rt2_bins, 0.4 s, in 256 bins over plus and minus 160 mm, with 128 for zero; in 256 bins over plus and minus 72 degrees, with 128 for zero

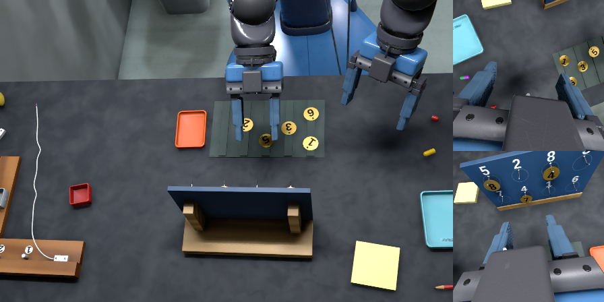R 666 -100 982, 77 -4 -63, -6 -100 0, 53. L 643 106 999, 42 -23 -87, -56 -83 -5, 94. Camera 1127 -4 1883, -43 -15 -89, -1 99 -16

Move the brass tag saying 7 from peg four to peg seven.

0 167 128 73 128 129 127 142 128 128 128 128 128 128 0
